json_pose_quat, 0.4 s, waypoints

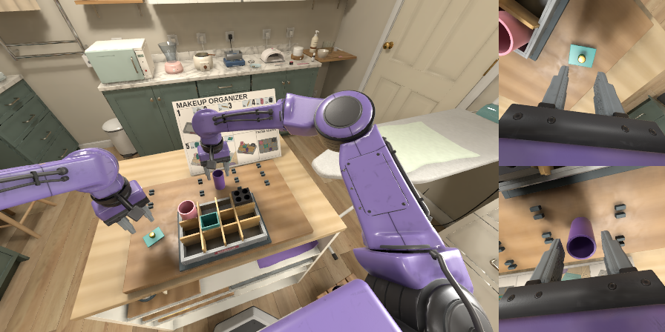R 575 -86 99, 0 0 -100, 8 100 0, 55. L 454 158 128, 0 0 -100, -37 93 0, 39. Base. Camera 126 -30 586, 65 -26 -71, -37 -93 0
{"right": {"position": [0.575, -0.086, 0.099], "rotation": [0.001, 0.042, 0.999, 0.002], "gripper": 0.055}, "left": {"position": [0.454, 0.158, 0.128], "rotation": [0.001, 0.191, -0.982, 0.000], "gripper": 0.039}, "base": [0.000, 0.000, 0.000]}

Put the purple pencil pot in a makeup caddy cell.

{"right": {"position": [0.575, -0.087, 0.095]}}
